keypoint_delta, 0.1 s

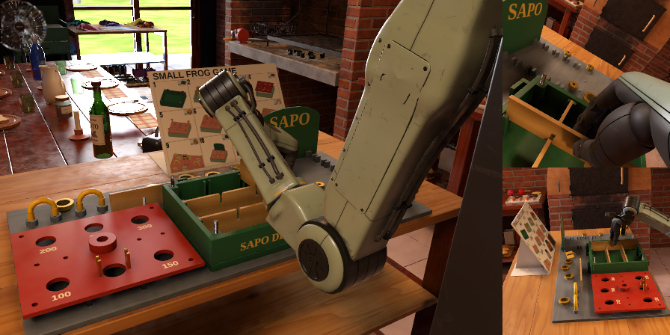R 49 409 899, -2 98 18, 86 -8 51, 0, tips 20 45 149, 31 65 150, 8 64 150, -13 51 68. Base. Camera 522, 1 39 92, 100 -3 0

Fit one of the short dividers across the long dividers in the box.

R501510500501500502494501498t502521492i498491496m499489494r500499500 B500500500
